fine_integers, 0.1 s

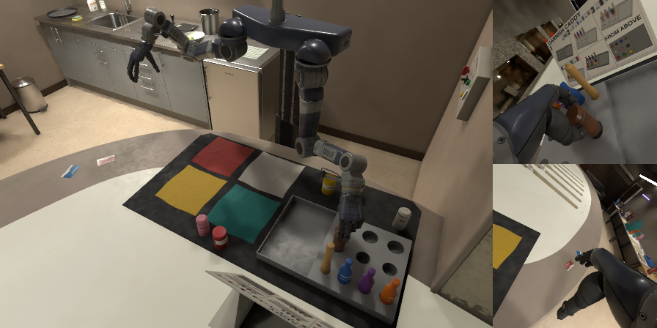R 419 -421 390, 0 0 -100, 100 0 0, 96, tips 15 -12 123, 21 106 124, 4 106 125, -13 107 122, -28 104 102. L 378 580 116, 20 13 -97, -81 -53 -24, 38, tips 14 -16 124, 24 -70 125, 6 -69 125, -11 -43 56, -22 -42 51. Base. Camera 1011 797 989, -51 -53 -67, -69 72 -4
41922,-42079,38950,-22195,-22228,-11,9600,1495,-1204,12306,2111,10565,12424,395,10633,12532,-1254,10668,12163,-2814,10436,10223,37831,58047,11584,-25719,13920,-1629,3788,1436,-1639,12433,2359,-6954,12504,579,-6900,12504,-1052,-4319,5571,-2201,-4155,5128,0,0,0

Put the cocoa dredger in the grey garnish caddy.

41914,-42075,38955,-22195,-22227,-11,9600,1492,-1200,12307,2112,10562,12425,393,10631,12533,-1256,10666,12164,-2815,10434,10224,37845,57961,11082,-25717,13922,-1630,2307,1507,-3527,12117,2260,-6155,12317,638,-5999,12218,-1075,-4355,5540,-2126,-4068,5202,-18,0,0
